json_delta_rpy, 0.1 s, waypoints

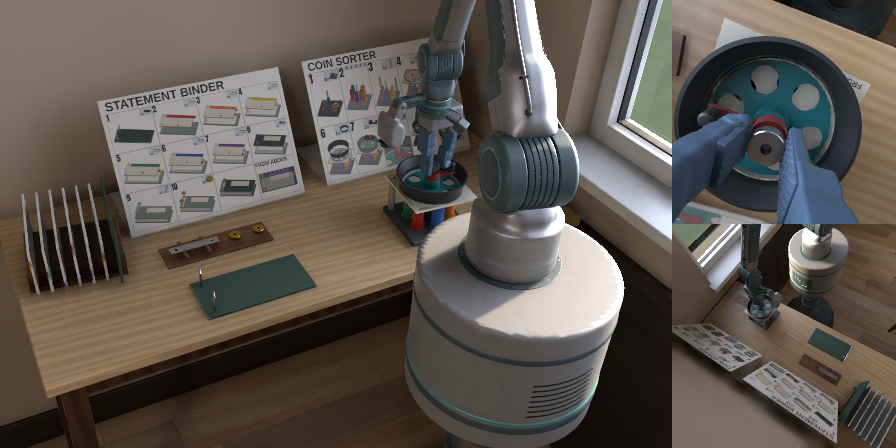R 453 -72 154, -1 0 -100, -13 99 0, 27. Base. Camera -825 689 1076, 74 -32 -59, -37 -93 3

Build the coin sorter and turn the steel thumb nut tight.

{"arm": {"position": {"x": 9.5, "y": -2.7, "z": -0.2}, "rotation": {"roll": 0.2, "pitch": -0.4, "yaw": -40.8}, "grip": 0.22}, "base": {"forward": 0.3, "left": -0.9, "turn_left": 0.0}}
